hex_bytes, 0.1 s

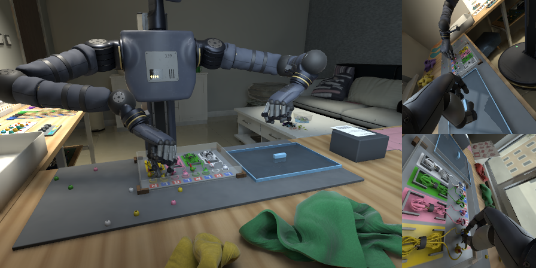R -106 293 582, 3 94 -35, 97 -11 -23, 1, tips 15 36 124, 16 60 125, 7 44 66, -10 42 59, -22 41 53. L 247 219 776, 0 100 0, 95 0 31, 11, tips 17 -28 107, 17 -65 108, 7 -44 74, -10 -40 66, -21 -39 59. Base. Camera 324, -1 30 95, 100 2 0

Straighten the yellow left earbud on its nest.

800800800800800800FA48007E58067FE819806800800800800800800800800800800800800800800800E35800800800800800800800800800800800800800800800800800800
